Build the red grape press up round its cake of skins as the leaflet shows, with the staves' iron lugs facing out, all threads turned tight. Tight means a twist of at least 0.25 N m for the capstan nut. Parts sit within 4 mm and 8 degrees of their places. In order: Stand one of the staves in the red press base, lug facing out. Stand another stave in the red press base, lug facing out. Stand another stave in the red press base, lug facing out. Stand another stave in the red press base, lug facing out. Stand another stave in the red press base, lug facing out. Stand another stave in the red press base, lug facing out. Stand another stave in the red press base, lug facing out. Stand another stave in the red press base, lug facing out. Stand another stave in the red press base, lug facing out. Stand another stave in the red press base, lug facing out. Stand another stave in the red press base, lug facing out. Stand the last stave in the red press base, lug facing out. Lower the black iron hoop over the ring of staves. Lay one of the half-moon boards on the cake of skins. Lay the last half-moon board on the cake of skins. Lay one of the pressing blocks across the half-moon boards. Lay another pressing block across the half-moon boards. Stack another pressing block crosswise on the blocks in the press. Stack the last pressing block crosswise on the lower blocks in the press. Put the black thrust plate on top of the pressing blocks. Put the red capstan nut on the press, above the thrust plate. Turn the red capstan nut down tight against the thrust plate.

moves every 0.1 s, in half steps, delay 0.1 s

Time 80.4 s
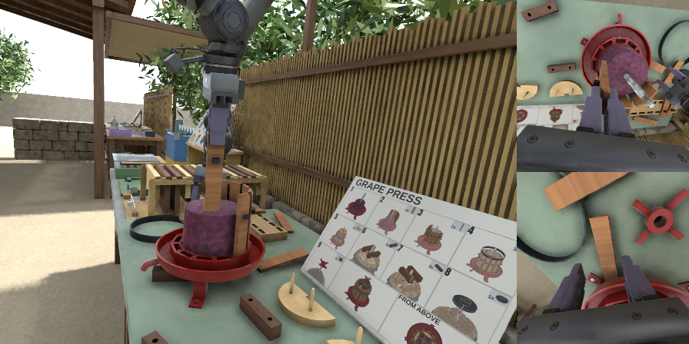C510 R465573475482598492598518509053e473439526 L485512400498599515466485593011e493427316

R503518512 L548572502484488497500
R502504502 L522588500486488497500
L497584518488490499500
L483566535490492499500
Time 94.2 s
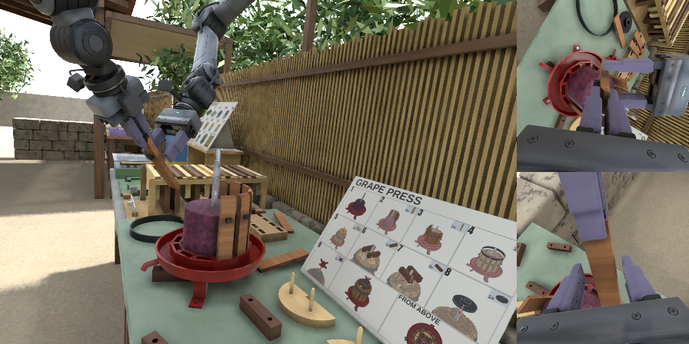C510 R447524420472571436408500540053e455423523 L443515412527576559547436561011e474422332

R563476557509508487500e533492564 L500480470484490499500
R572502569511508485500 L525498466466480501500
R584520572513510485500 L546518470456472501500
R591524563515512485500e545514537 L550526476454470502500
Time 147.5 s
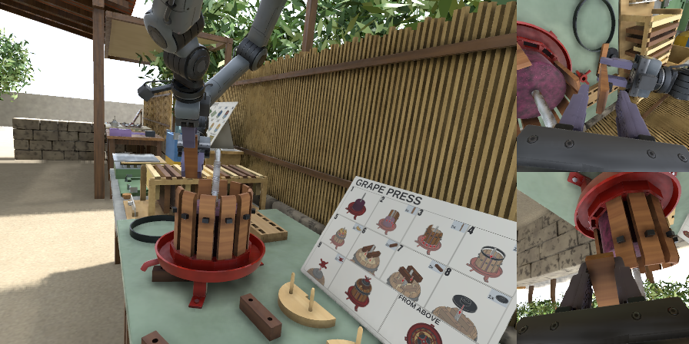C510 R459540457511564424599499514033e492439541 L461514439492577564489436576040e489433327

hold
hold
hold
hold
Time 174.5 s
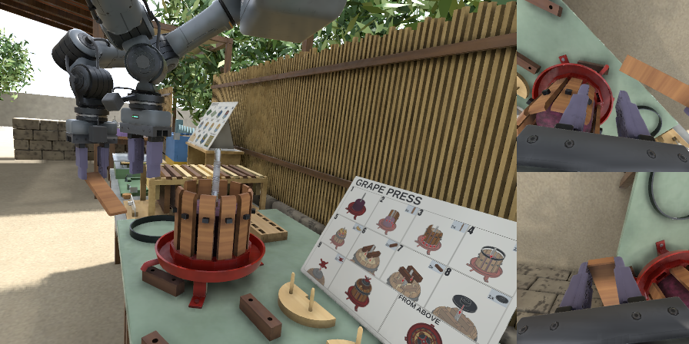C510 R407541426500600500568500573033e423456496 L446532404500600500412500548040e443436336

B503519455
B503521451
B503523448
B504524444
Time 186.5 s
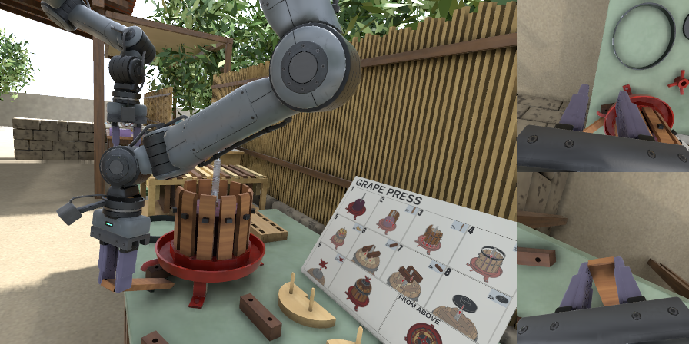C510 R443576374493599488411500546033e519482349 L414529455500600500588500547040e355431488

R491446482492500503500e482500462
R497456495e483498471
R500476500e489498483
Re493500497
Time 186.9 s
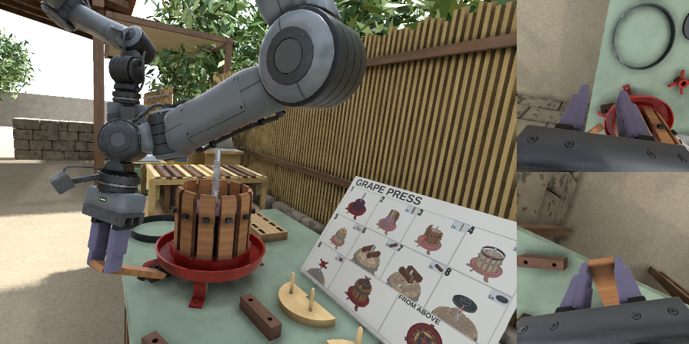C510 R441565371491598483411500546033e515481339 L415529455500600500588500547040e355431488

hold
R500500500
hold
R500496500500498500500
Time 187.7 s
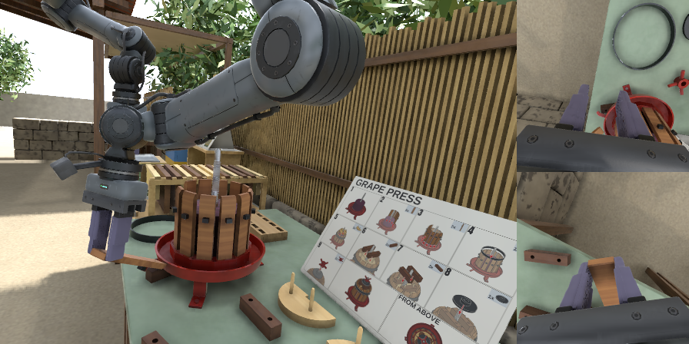C510 R442561370492598483409499542033e513480335 L414529455500600500588500547040e355431488

R600478452502450499500e590452502
R598484449499446498500e598442514
R595488451499444498500e598432521
R592496458499448498500
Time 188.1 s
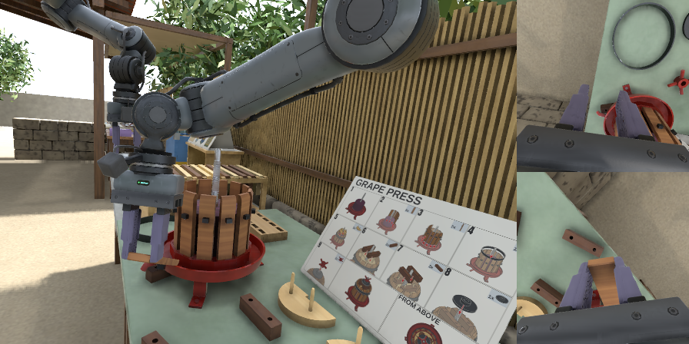C510 R464555359500598482400500501033e531470335 L415529455500600500588500547040e355431488

R565524485497458499500
R533552517498468501500
R504554531500482500500
R496540527500494500500
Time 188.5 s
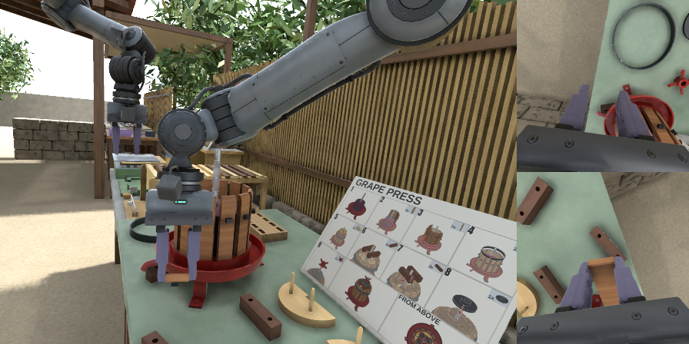C510 R476562358505598482404500472033e542462340 L414529455500600500588500547040e355431488

R496532512
R499532506
R499540503
R497546509
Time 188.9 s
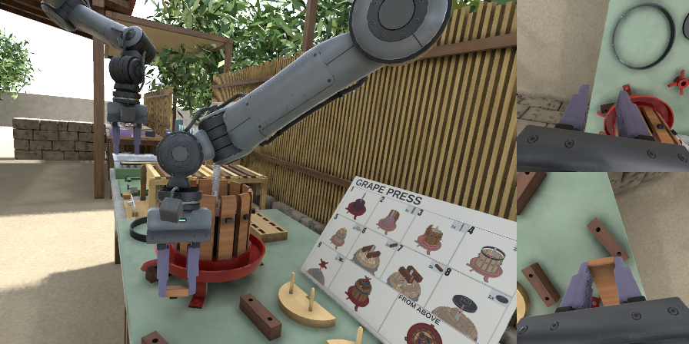C510 R476570361506598481404500471033e539466343 L415529455500600500588500547040e355431488

R491532530
R484516552504500502500e481522529
R483520550515500504500e503506537
R487532538527500508500e518490531
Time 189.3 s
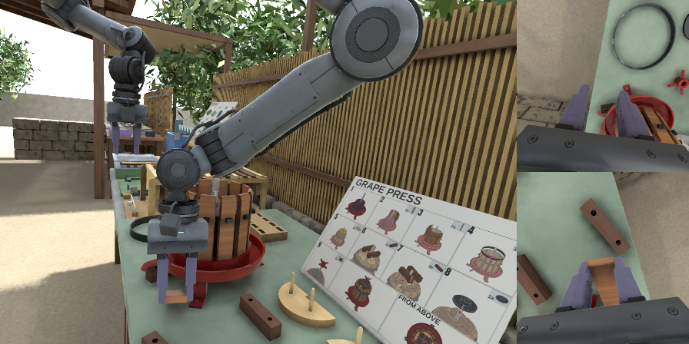C510 R473576369504599484404500471033e535471348 L414529455500600500588500547040e355431488

R493538526534500511500e519486521
R495538525537500512500
R495536525538500510500
R493532522536500510500
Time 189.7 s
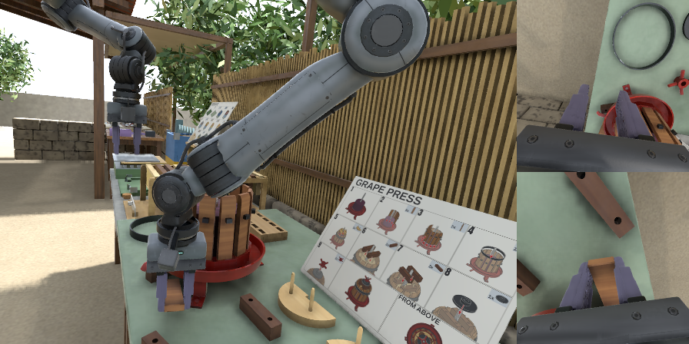C510 R471585375497600509404500471033e538469353 L415529455500600500588500547040e355431488

R492524524530500509500
R490516528521500505500
R486508529511500502500
R483504528503498501500
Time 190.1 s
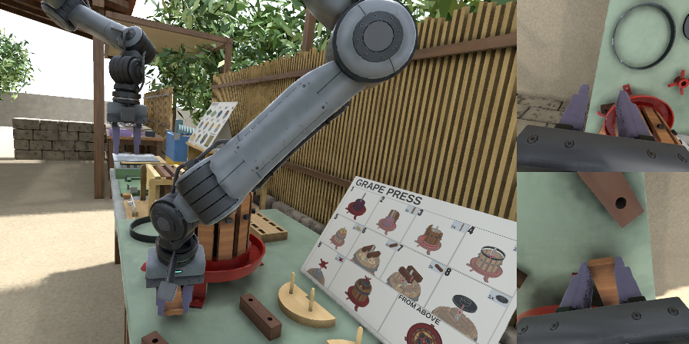C510 R469590381492596527404500471033e535472354 L415529455500600500588500547040e355431488

R482500531
R483500533
R484500530500498500500
R487498523e496504519
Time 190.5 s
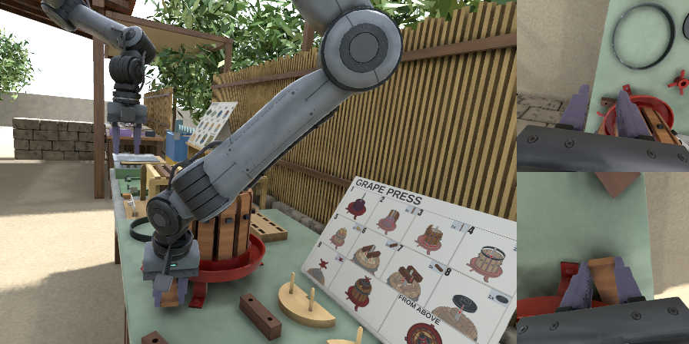C510 R465590387492596528405500469033e532474356 L415529455500600500588500547040e355431488

R498492501494500499500
R509486474485500496500
R516480453478500493500
R516474448473500492500
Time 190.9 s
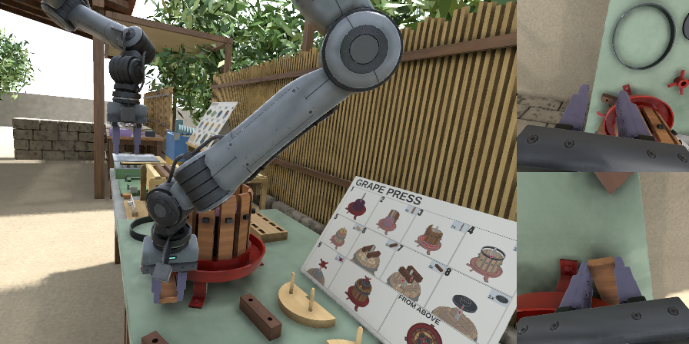C510 R466588385494598520405500469033e533474358 L415529455500600500588500547040e355431488

R517466443467500491500
R519462439466500489500
R521462435469500490500
R521464435473500492500
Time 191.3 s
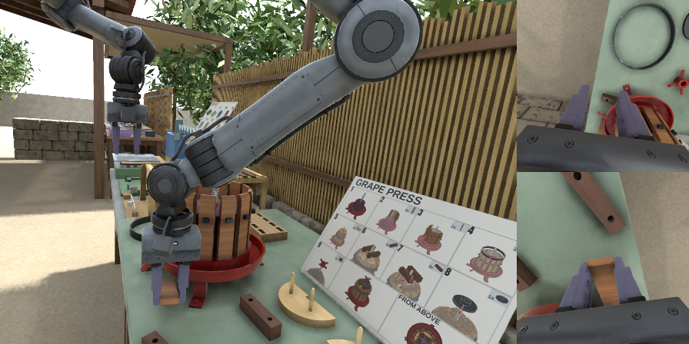C510 R470580372501600497405500469033e537470353 L415529455500600500588500547040e355431488

R516456446478500493500
R514446459484500494500e503492472
R507448478e504492481
R503458493497500499500e503494486
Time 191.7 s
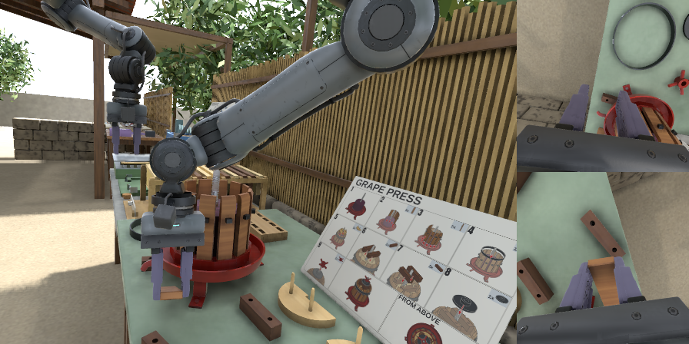C510 R473570362506598483405500469033e538468346 L414529455500600500588500547040e355431488

R500476500
R500492500
hold
hold
hold
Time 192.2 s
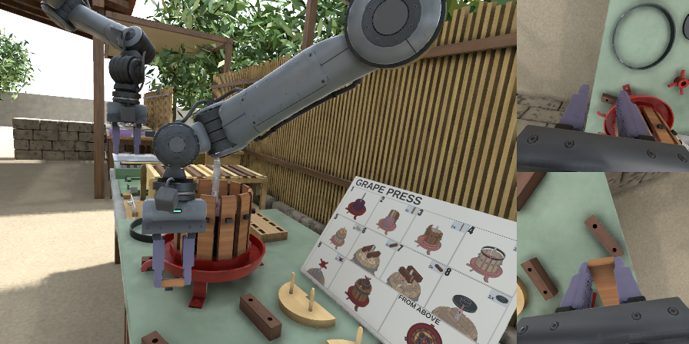C510 R473565362506598482405500469033e538467344 L415529455500600500588500547040e355431488

hold
R498500501
hold
R498500501
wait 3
R500496500 L500500500499502498500
R499476498 L499494503494512494500
R497454502501500502500 L501486504488524489500
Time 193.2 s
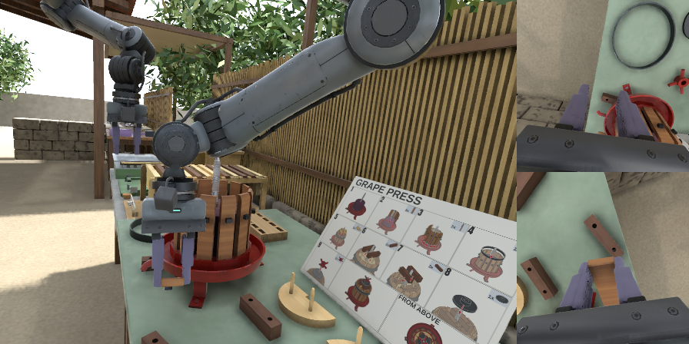C510 R473564362506598482405500469033e538467344 L415529455501600499589500545040e355431488

R487438523513496508500 L500478507482536481500
R478432546523492516500 L500476507479546476500
R466446564529492522500e552452530 L502476506479548473500
R458466577532492522500e541462540 L501478504482544473500
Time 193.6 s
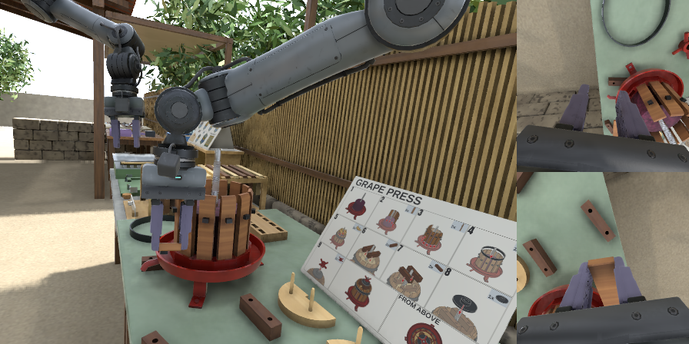C510 R470553367500600491406496466033e543462342 L414525456511598486597492522040e342427486

R454474586534490523500 L499480506484542472500
R452476590538488525500 L501480504485542467500
R454476596543488524500 L501478504485542464500
R449474604547488524500 L501474504488544460500
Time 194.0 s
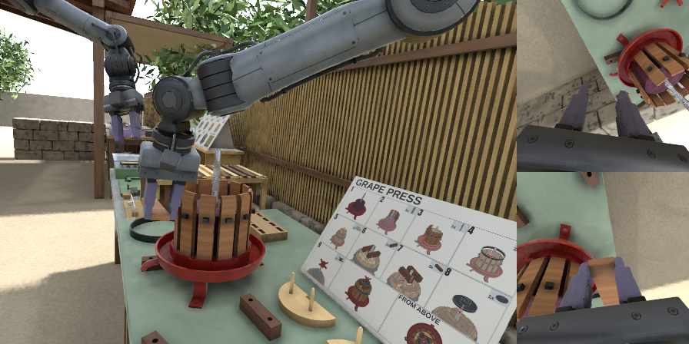C510 R459545387480596519411490456033e549457349 L415520457527590465594468489040e331424482

R447474608552488523500 L502474506490544456500
R444472607552490523500e480528521 L499474506490544453500
R445472604549492523500e477532527 L499472506491542451500
R446472606547492519500e472534531 L498468508492538448500e491492497
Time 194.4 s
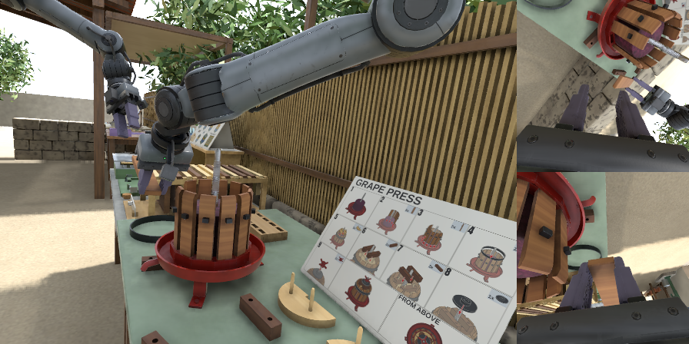C510 R449540407463581545416492446033e546461352 L415515458538577449574441467040e325422479

R451474596542494515500e471534532 L497468509494532451500
R463480571529496512500 L498476508499524462500
R477488544517498508500 L499484503498514475500
R492494520 L500492500499506488500
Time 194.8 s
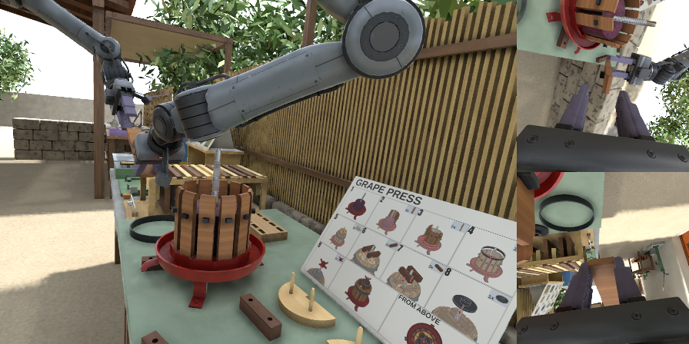C510 R438534427452560564419499441033e540468359 L414508460548559436539420455040e323421478

L500500500501502497500
hold
hold
hold
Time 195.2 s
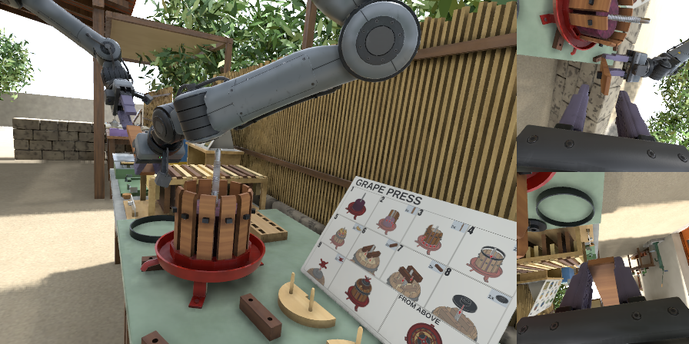C510 R437534430451557566419500441033e539469360 L414507460549556434533417454040e323421478

L508502490499500503500
L517506479501500504500
L525518469502498503500
L527528465503498505500
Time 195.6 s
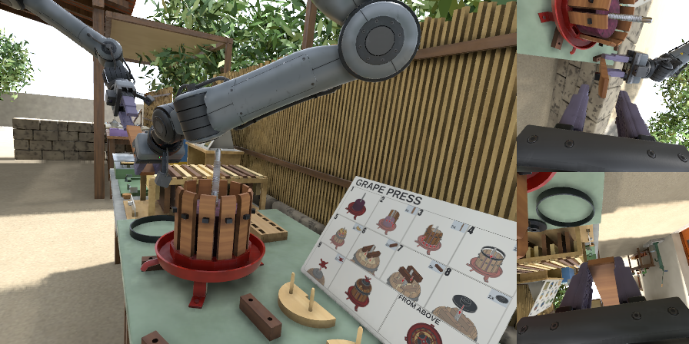C510 R437534430451557566419500441033e539469360 L417508457548558434535418454040e324422479

L522526471
L517516482
L506508491
hold
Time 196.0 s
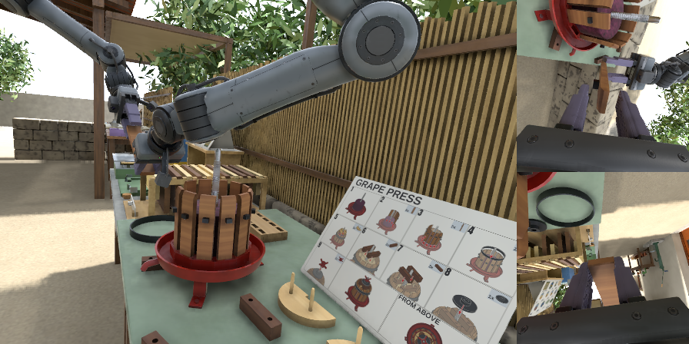C510 R437534430451557566419500441033e539469360 L421513451547559435537420454040e328426480

hold
L500500500500500500460
hold
hold
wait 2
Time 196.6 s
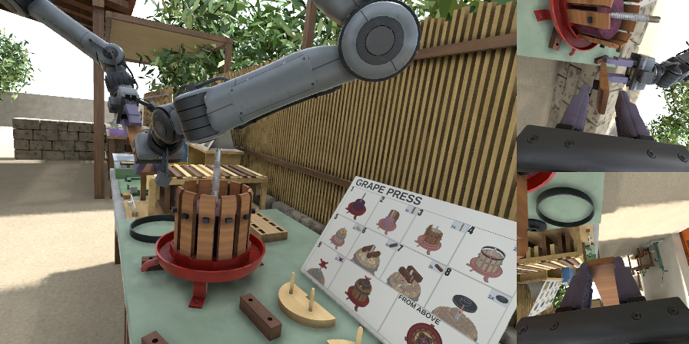C510 R437534430451557566419500441033e539469360 L421513451548559435537420454031e328426480

hold
hold
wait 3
R498500501500498500520
hold
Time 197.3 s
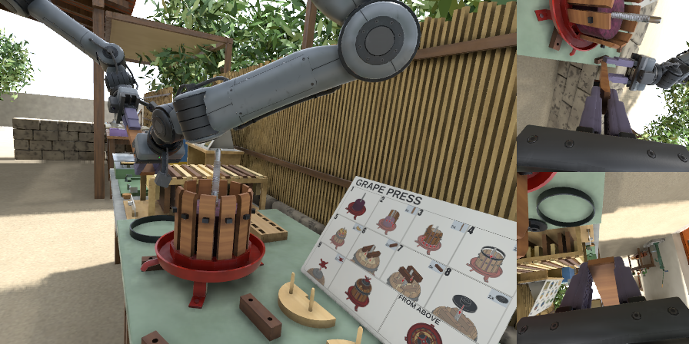C510 R437534430452557566419500441033e539469360 L421513451547560435538420454011e328426480

hold
R499500498
hold
hold
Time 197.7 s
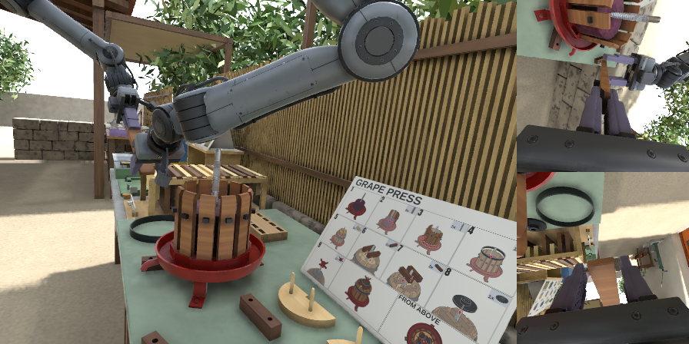C510 R437534430451557566420500440053e539469360 L421513451547559435537420453011e328426480

R506492491
R518480476
R533470456 L496492508499498503500
R549462436 L484480523501498504500
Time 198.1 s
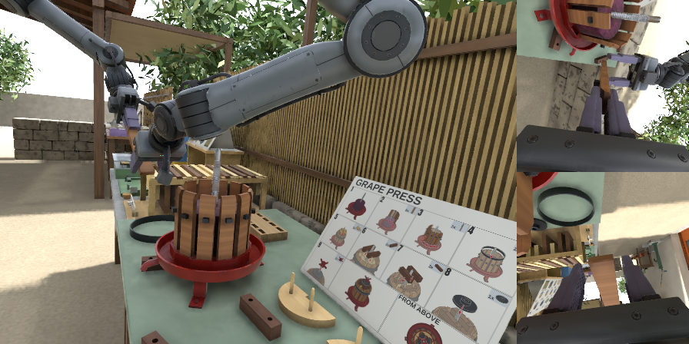C510 R439531427451557566420500440053e541467358 L421513451547559435537420453011e328426480

R563470429 L496488512507490517500
R575490433 L532518476513480537500
R587504444498498494500 L559540448519472550500e569518531
R598504463492492481500 L564546445522466550500e596526535
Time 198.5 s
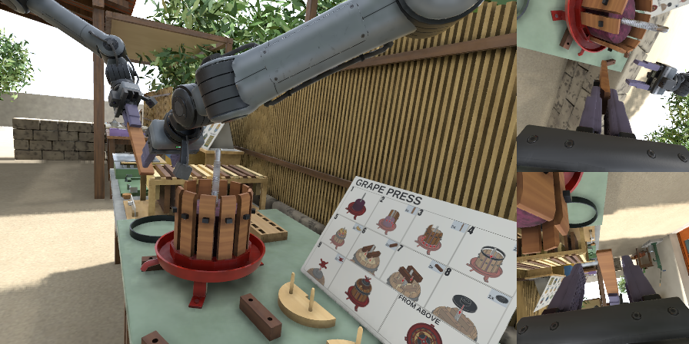C510 R452526413451557566420500440053e551453346 L422513452543570442553429453011e329425480

R596504481486486468500 L556542450523462549500e615530531
R588506487479478458500 L553542453525460548500e638532526
R579508488473472453500 L553542453529458543500
R574506491470470452500 L557542452531456539500
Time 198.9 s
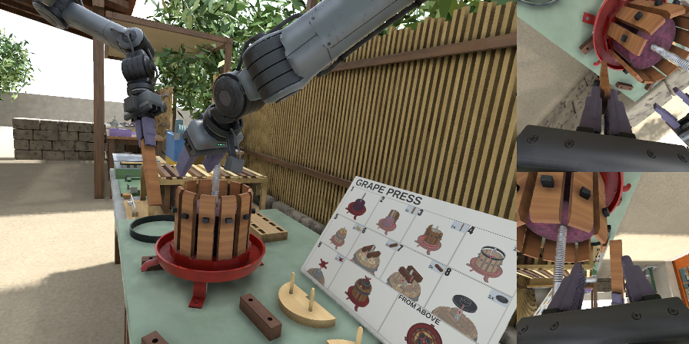C510 R471527407458570557426509434053e560435341 L434522441527589463583459461011e354431487

R570504496473470456500 L561542459531458535500
R569502502472470461500e513490552 L567540467529462529500
R563502511471470464500e513502588 L567536474526470521500e652520439
R562502524469468465500e506510621 L553528486515484512500e601500456
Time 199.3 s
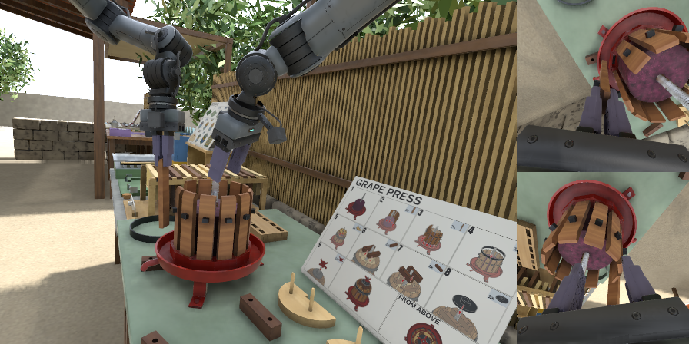C510 R488528405477593529450515414053e563428347 L449532431505600493599494488011e393440481

R560502532467468469500e497514635 L538518496e555486478
R551500533473476475500e490510615 L519508504e522488493
R538498525481484482500 Le504496499
R518500512486490490500
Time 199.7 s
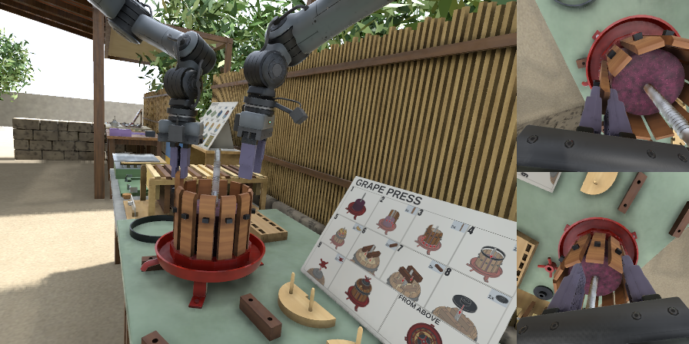C510 R502528411496600506473504404053e563430371 L458537429500600501600500495011e409439475

hold
hold
hold
R500500500
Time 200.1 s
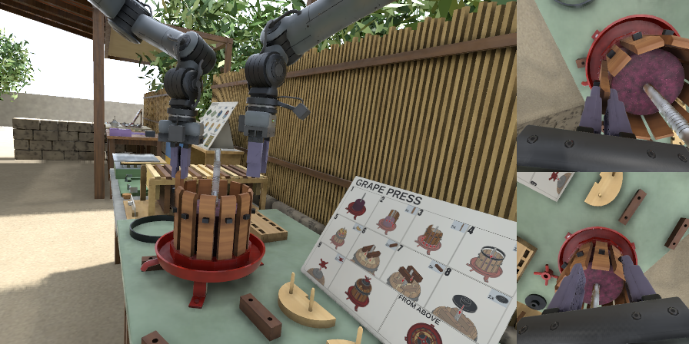C510 R504528413500600500477500403053e562430377 L458537429500600500600500495011e409438475

L500500500
L502502499
L504506499500498500500
L504508499
L503510501498498501500
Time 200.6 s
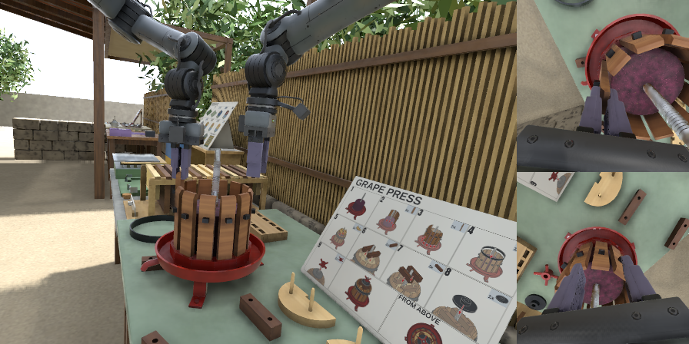C510 R504528413500600500477500403053e562430377 L458537429500600500600500495011e409439474

L500510500
L500510500
L500512500
L500512500
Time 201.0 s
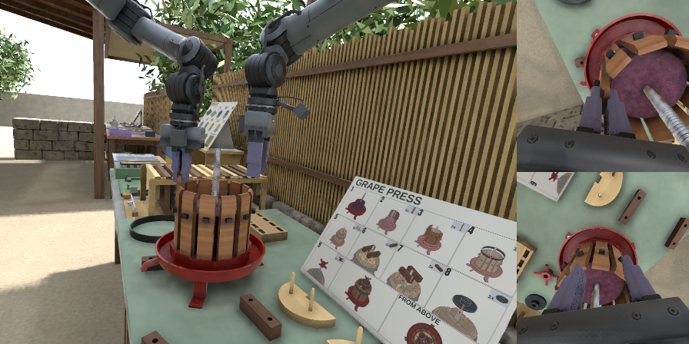C510 R504528413500600500477500403053e562430377 L459540429499600500600501496011e409440473

L500510500
L500510500
L500512500
L500512500
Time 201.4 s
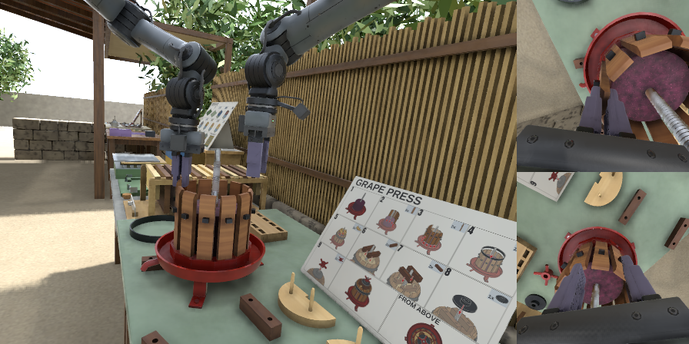C510 R504528413500600500477500403053e562430377 L459542429499600499600501496011e409441473

L500510500
L500510500
L500510500
L500508500
